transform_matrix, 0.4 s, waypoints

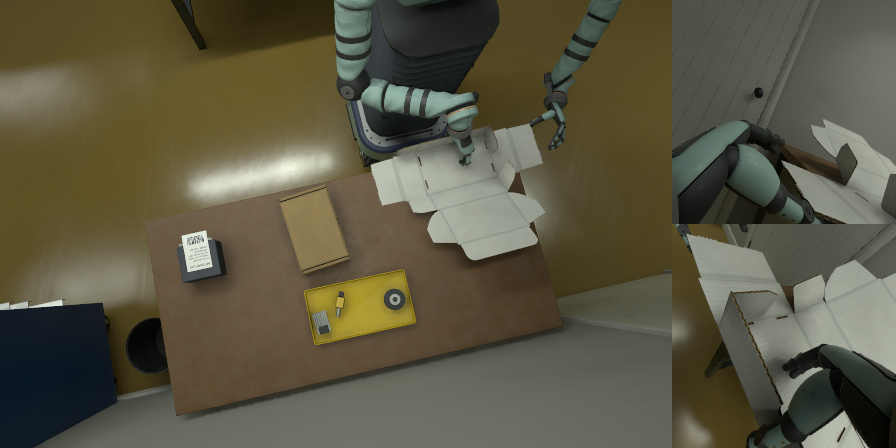R 394 -2 744, -22 -10 -97, 89 38 -24, 77, tips 13 -3 104, 18 86 105, 3 86 105. L 414 253 735, 46 -88 -15, -84 -37 -39, 81, tips 12 8 104, 18 -87 105, 3 -88 105. Base. Camera 706 -438 1975, -13 3 -99, 22 97 0
right matrix: -0.396 0.893 -0.215 0.394 0.918 0.382 -0.102 -0.002 -0.008 -0.238 -0.971 0.744; gripper: 0.077; thumb: 0.013 -0.003 0.104; index: 0.018 0.086 0.105; middle: 0.003 0.086 0.105
left matrix: -0.284 -0.843 0.456 0.414 -0.308 -0.370 -0.876 0.253 0.908 -0.390 -0.154 0.735; gripper: 0.081; thumb: 0.012 0.008 0.104; index: 0.018 -0.087 0.105; middle: 0.003 -0.088 0.105
base: 0.000 0.000 0.000

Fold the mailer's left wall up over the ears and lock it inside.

right matrix: -0.400 0.882 -0.248 0.392 0.917 0.385 -0.108 -0.003 0.000 -0.271 -0.963 0.735; gripper: 0.076; thumb: 0.012 -0.002 0.104; middle: 0.005 0.085 0.108
left matrix: -0.104 -0.913 0.395 0.420 -0.275 -0.355 -0.893 0.243 0.956 -0.201 -0.214 0.769
